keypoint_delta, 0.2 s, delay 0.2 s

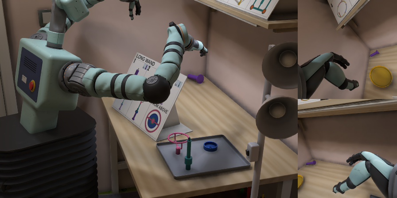R 177 467 1591, -13 69 71, 98 0 18, 72, tips 12 -3 104, 18 82 106, 3 82 105. L -67 377 1941, 11 98 15, -44 19 -88, 48, tips 13 -9 104, 18 -70 105, 4 -70 105. Base. Camera 1555, 0 39 92, 100 0 0

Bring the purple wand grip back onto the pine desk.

R500500500505500501496500499t500500500i500500500 L500500500502499504498501496t500500500i500500500m500500500 B513519401
